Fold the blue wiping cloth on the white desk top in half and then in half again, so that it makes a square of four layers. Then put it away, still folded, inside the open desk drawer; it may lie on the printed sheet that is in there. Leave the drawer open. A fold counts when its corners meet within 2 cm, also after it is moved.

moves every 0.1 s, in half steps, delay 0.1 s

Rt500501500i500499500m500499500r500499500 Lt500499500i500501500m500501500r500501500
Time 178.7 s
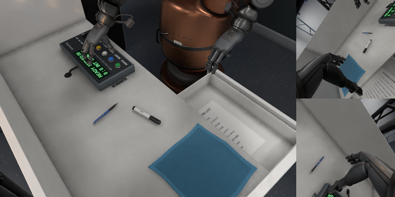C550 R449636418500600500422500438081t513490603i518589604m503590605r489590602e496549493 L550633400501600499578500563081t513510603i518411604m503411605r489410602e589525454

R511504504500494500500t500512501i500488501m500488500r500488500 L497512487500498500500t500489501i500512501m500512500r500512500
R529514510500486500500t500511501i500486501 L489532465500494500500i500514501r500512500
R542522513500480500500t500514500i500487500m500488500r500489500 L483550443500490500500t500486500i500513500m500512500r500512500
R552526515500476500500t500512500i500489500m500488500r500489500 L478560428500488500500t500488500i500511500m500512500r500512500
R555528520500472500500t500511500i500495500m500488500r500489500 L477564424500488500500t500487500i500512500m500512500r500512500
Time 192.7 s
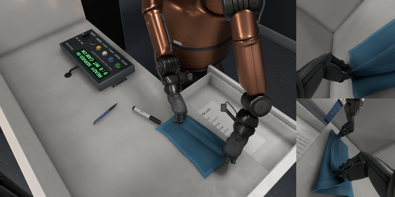C550 R520690381504599483525483405001t513528605i519541605m503542606r489538602e497609476 L556691343500600501553499584001t512471605i519458606m504457605r489462602e557585408

hold
hold
hold
R502498502
L502498500
hold
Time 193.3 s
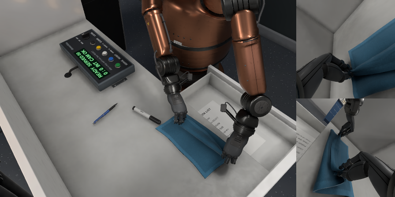C550 R520690382504598483525483405001t513528605i519541605m503542606r489538602e497608476 L556691343500600500554500584001t512471605i519458606m504457605r489462602e557585408

hold
hold
R494500499500504500500 L489498496
R488502499498510500500 L476498489500502500500
R486504499498512500500 L466500485500504500500
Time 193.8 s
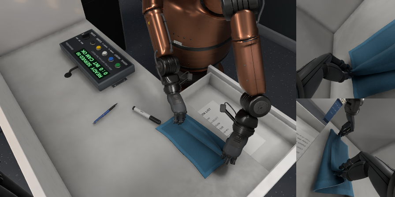C550 R519690382504598483522482404001t513528605i519541605m503542606r489538602e500606475 L554690342500600500554500584001t512471605i519458606m504457605r489462602e557585408

R480498496498514500500 L464500484500504500500
R476498497498516498500e547478491 L463500484500504500500
R475494495496516499500e547484491 L463498482500504500500
R478496495498512500500e534496493 L470500486
R484498497498508500500e521498498 L480500490500502500500
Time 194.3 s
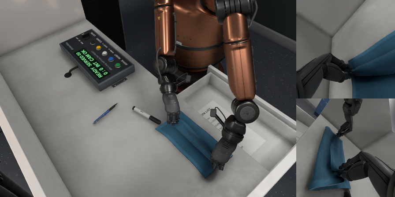C550 R513689380502598480509480402001t513528605i519541605m503542606r489538602e511601473 L544691338500600500557499582001t512471605i519458606m504457605r489462602e553589408

R492498498498506502500e506498499 L489498496
R498500500500502502500e504500501
hold
L500500500
hold
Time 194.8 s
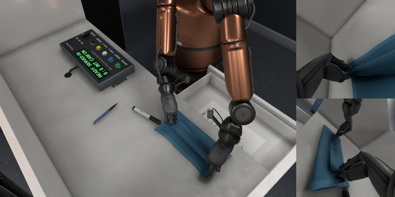C550 R512689380501598479507479402001t513528605i519541605m503542606r489538602e512601473 L543691337500600500557500582001t512471605i519458606m504457605r489462602e553589408

hold
hold
R496500497500498498500 L498500500
R489498494 L496500499500498502500
R485498493500496500500 L494500501500496502500
R487496493 L496498501498496500500
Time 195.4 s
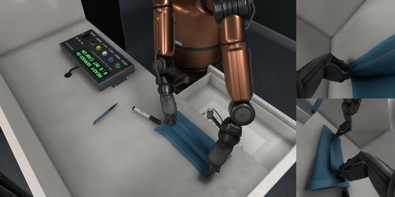C550 R511689379502598480508480402001t513528605i519541605m503542606r489538602e505604474 L542691337499600500557500582001t512471605i519458606m504457605r489462602e553590408

R489494494498498500500 L498498500
hold
hold
hold
Rt502526490i497486493 Lt503475490i497514494
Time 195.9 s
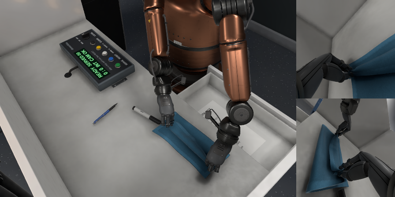C550 R509689378503598479509479403001t513528605i519541605m503542606r489538602e500606475 L542691337500600499556501583001t512471605i519458606m504457605r489462602e552589408

Rt501518494i498494497m500499498r499506501 Lt502483494i498507497m499501498r499494501
Rt500501498i500510501m500510500r499514501 Lt501500498i499492500m499489500r499486502
Rt500488499i500518500m500521501r500520501 Lt501511500i500483501m499482501r499476502
Rt500485500i499518500m500518500r500519500 Lt501514500i499481499m500485500r500484500
Rt500486500i499515499m500512499r501511499 Lt501514500i499484498m500489500r502492499
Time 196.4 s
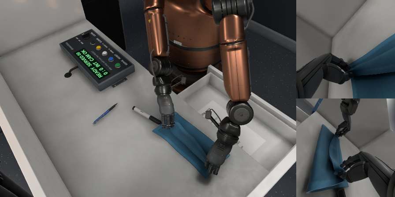C550 R509689378503598479509479403029t512519605i518559606m503562606r489559603e500606475 L542691337500600499556501583027t512481605i518441606m503441605r488441603e552589408

Rt500494500i499507499m500504499r501507499 Lt500506500i500493499r501496498
Ri500502500 Lt500501500i500498500m500498500
Rr500502500 Li500501501
hold
Rt500501500 Li500501500
hold
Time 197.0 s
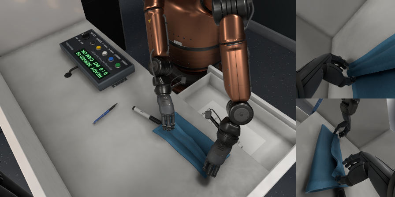C550 R509689378503598479509479403035t513515604i518563606m503564605r489564602e500606475 L542691337500600499556501583033t512484605i517438605m503438605r489438602e552589408

R502504502 L500500502500500502500
R512516509 L501500504493498505500
R512510509496502499500e579480484 L503500507486498509500
R511498504492504500500e584478487 L505500507481498514500
R512494501487504501500e566488496 L504500509476496515500
R509504506490504500500e552502497 L504502509474494515500
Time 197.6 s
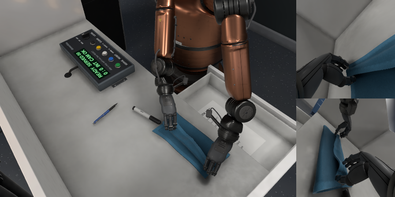C550 R512690379503597475508475403035t513516604i518563606m503564605r489564602e516603472 L542691338491599488553515583033t512484605i517438605m503438605r489438602e553589408

R507504504490504500500e538502502 L503502507477494513500
R499502496e513514499 L500500498484496509500
R483502484e481522502 L490500488
R473500474e456534503 L477498481
R468502469498500500500e443548510 L474500478
